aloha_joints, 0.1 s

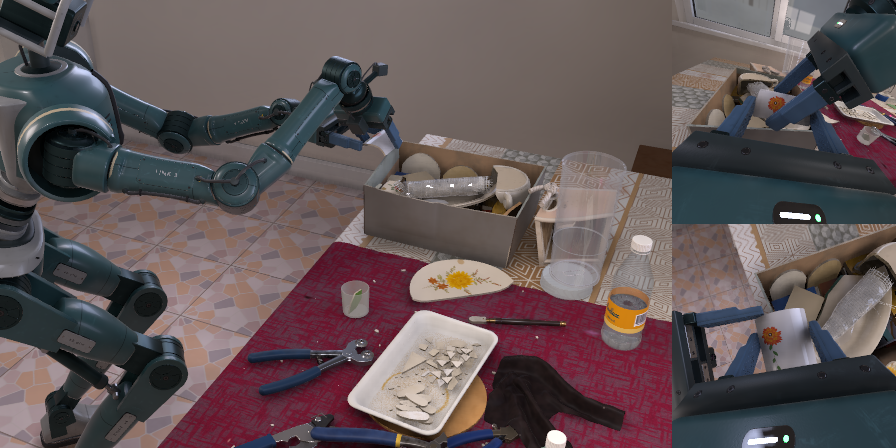R joints 76 27 -39 67 -125 91 -16, 673 -227 166, 50 20 -84, 59 -79 16, 68. L joints 56 -14 -37 60 -131 26 -22, 650 -206 167, 61 -79 -5, -79 -61 0, 75. Torso joints 221. Camera 47 -1662 912, 29 80 -52, 94 -35 0
[0.980, -0.240, -0.645, 1.044, -2.294, 0.462, -0.377, 0.68, 1.333, 0.470, -0.678, 1.168, -2.178, 1.585, -0.274, 0.61, 0.221]

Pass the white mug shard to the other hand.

[0.979, -0.240, -0.645, 1.045, -2.294, 0.462, -0.376, 0.57, 1.333, 0.470, -0.678, 1.168, -2.177, 1.585, -0.274, 0.72, 0.221]
